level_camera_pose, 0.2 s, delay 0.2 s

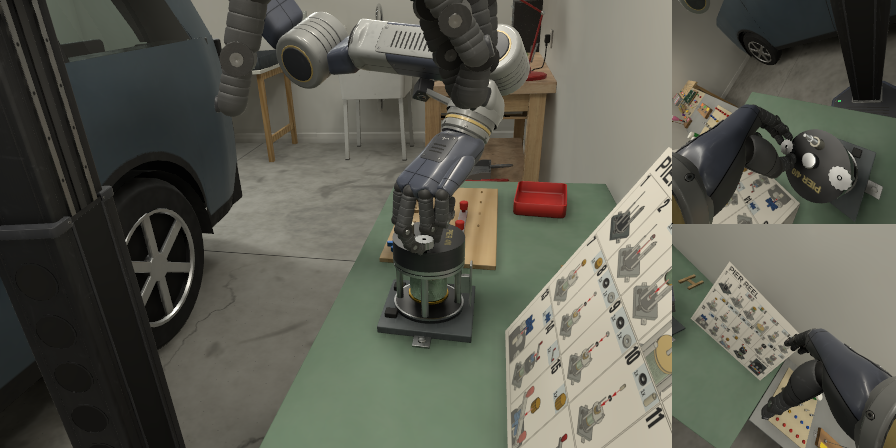R 1 40 257, 0 100 0, 100 0 -8, 96, tips 15 -12 123, 21 106 124, 4 106 125, -13 107 122, -28 104 102. L 91 293 578, 0 100 0, 81 0 59, 20, tips 15 -28 124, 24 -63 126, 6 -64 125, -10 -40 66, -21 -39 59. Base. Camera 1288, -3 42 91, 100 8 0
R500510314500600500600500492096t500500500i500500500m500500500r500500500l500500500 L523573394500600500581500559020t500500500i500500500m500500500r500500500l500500500 B500500500

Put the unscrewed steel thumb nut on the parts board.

L523573394500600500543500590003t501492498i500504498m500505499r500500495l501500497
